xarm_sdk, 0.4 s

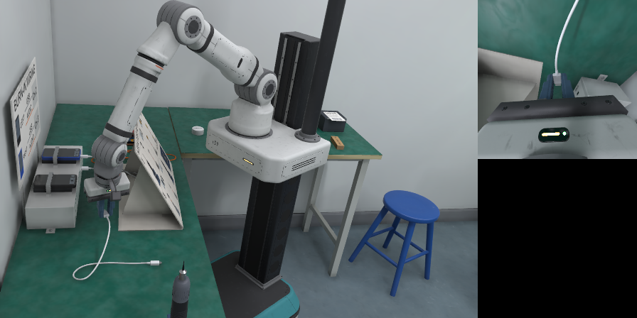R 593 -24 80, -7 -21 -97, 98 -22 -2, 15. Base. Camera 1149 941 828, -67 -60 -44, -70 70 13
arm.set_servo_cartesian([592.7, -24.1, 79.7, -178.7, 12.8, 77.6])
arm.set_gripper_position(114)
base.move(0.0, 0.0, 0.0)

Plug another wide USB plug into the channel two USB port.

arm.set_servo_cartesian([562.4, -119.6, 82.5, -179.0, 12.0, 110.5])
arm.set_gripper_position(1)
